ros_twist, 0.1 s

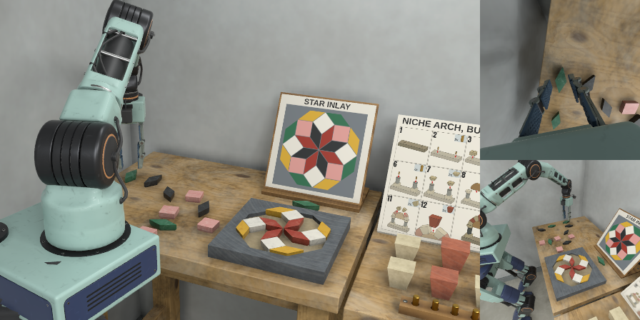R 535 394 55, 0 0 -100, 63 -78 0, 42. Base. Camera -520 -667 652, 78 51 -37, 55 -83 2

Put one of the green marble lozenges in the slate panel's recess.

twist: {linear: {x: 0.001, y: 0.000, z: -0.056}, angular: {x: 0.00, y: 0.00, z: 0.00}}
gripper: {position: 0.042}
cmd_vel: {linear: {x: 0.000, y: 0.000}, angular: {z: 0.00}}
